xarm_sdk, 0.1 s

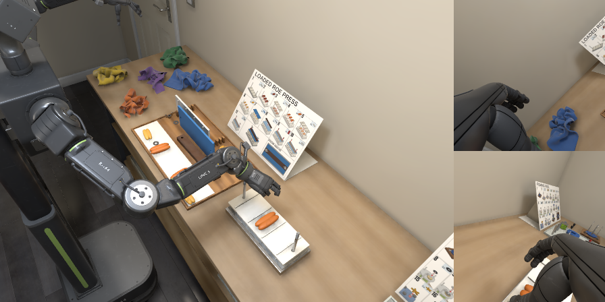R 592 -539 175, 41 2 -91, 32 -94 13, 49, tips 12 8 104, 20 70 105, 6 70 106, -8 34 53, -18 33 48. L 511 345 452, 20 -2 -98, -98 9 -20, 81, tips 13 10 103, 18 -89 104, 3 -90 105, -11 -90 102, -24 -88 86. Base. Camera 72 -1055 1082, 39 58 -71, 83 -55 0
right.set_servo_cartesian([591.6, -539.4, 174.5, 172.1, -22.9, 22.0])
right.set_gripper_position(515)
right.move_thumb(12.2, 8.4, 104.3)
right.move_index(20.2, 69.9, 105.1)
right.move_middle(5.6, 69.8, 105.5)
right.move_ring(-8.1, 34.5, 53.3)
right.move_little(-18.0, 33.1, 47.7)
left.set_servo_cartesian([511.3, 345.3, 452.4, -168.6, -0.2, -95.6])
left.set_gripper_position(850)
left.move_thumb(12.6, 10.3, 103.3)
left.move_index(17.7, -89.0, 104.2)
left.move_middle(3.3, -89.5, 105.2)
left.move_ring(-10.5, -90.1, 102.1)
left.move_little(-23.7, -87.9, 85.7)
base.move(0.0, 0.0, 0.0)

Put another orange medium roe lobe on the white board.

right.set_servo_cartesian([602.4, -481.0, 190.3, 162.4, -23.4, 44.3])
right.set_gripper_position(514)
right.move_thumb(12.3, 7.9, 104.3)
right.move_index(20.2, 69.5, 105.1)
right.move_middle(5.5, 70.0, 105.5)
right.move_ring(-8.1, 34.5, 55.3)
right.move_little(-18.1, 33.1, 48.7)
left.set_servo_cartesian([511.7, 345.5, 452.1, -168.7, -0.2, -95.6])
base.move(-0.2, 0.0, 0.0)
